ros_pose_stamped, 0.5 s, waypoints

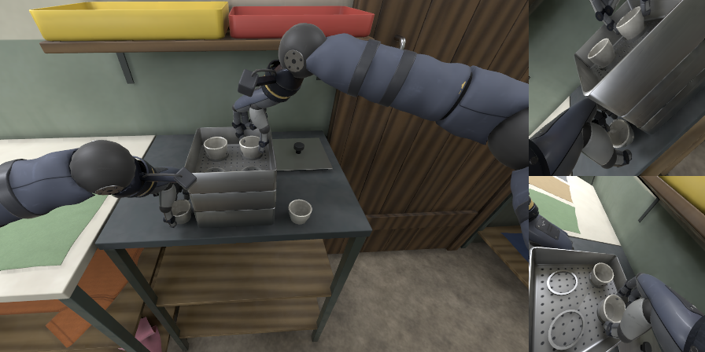R 585 30 143, 0 0 -100, 67 75 0, 28, tips 14 17 124, 15 75 126, 6 45 64, -10 43 57, -22 42 52. L 488 188 33, 0 0 -100, -99 12 0, 41, tips 15 -9 125, 15 -85 125, 6 -44 74, -10 -40 66, -22 -39 59. Base. Head 0 40. Camera 135 0 421, 77 0 -64, 0 -100 0
right_pose: {position: {x: 0.5851, y: 0.0297, z: 0.1434}, orientation: {x: -0.357, y: -0.934, z: 0.001, w: 0.001}}
right_gripper: {position: 0.0280}
right_thumb: {thumb_x: 0.0142, thumb_y: 0.0166, thumb_z: 0.1242}
right_index: {index_x: 0.0146, index_y: 0.0745, index_z: 0.1256}
right_middle: {middle_x: 0.0062, middle_y: 0.0447, middle_z: 0.0641}
right_ring: {ring_x: -0.0102, ring_y: 0.0427, ring_z: 0.0567}
right_little: {little_x: -0.0216, little_y: 0.0416, little_z: 0.0516}
left_pose: {position: {x: 0.4883, y: 0.1878, z: 0.0329}, orientation: {x: -0.664, y: 0.748, z: -0.002, w: 0.001}}
left_gripper: {position: 0.0410}
left_thumb: {thumb_x: 0.0148, thumb_y: -0.0087, thumb_z: 0.1245}
left_index: {index_x: 0.0150, index_y: -0.0855, index_z: 0.1254}
left_middle: {middle_x: 0.0061, middle_y: -0.0439, middle_z: 0.0739}
left_ring: {ring_x: -0.0097, ring_y: -0.0403, ring_z: 0.0659}
left_little: {little_x: -0.0216, little_y: -0.0393, little_z: 0.0591}
base: {forward: 0.0000, left: 0.0000, turn_left: 0.000}
head: {pan: -0.001, tilt: 0.697}

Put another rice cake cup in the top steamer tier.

right_pose: {position: {x: 0.5850, y: 0.0297, z: 0.1438}, orientation: {x: -0.357, y: -0.934, z: 0.000, w: 0.001}}
right_gripper: {position: 0.0286}
right_thumb: {thumb_x: 0.0142, thumb_y: 0.0145, thumb_z: 0.1242}
right_index: {index_x: 0.0145, index_y: 0.0758, index_z: 0.1257}
right_middle: {middle_x: 0.0062, middle_y: 0.0446, middle_z: 0.0642}
right_ring: {ring_x: -0.0106, ring_y: 0.0421, ring_z: 0.0566}
right_little: {little_x: -0.0218, little_y: 0.0415, little_z: 0.0519}
left_pose: {position: {x: 0.4880, y: 0.1876, z: 0.0332}, orientation: {x: -0.664, y: 0.748, z: -0.002, w: 0.001}}
left_gripper: {position: 0.0347}
left_thumb: {thumb_x: 0.0148, thumb_y: -0.0127, thumb_z: 0.1245}
left_index: {index_x: 0.0150, index_y: -0.0805, index_z: 0.1254}
left_middle: {middle_x: 0.0061, middle_y: -0.0439, middle_z: 0.0740}
left_ring: {ring_x: -0.0098, ring_y: -0.0404, ring_z: 0.0657}
left_little: {little_x: -0.0214, little_y: -0.0392, little_z: 0.0591}
base: {forward: 0.0001, left: 0.0000, turn_left: 0.000}
head: {pan: 0.001, tilt: 0.697}
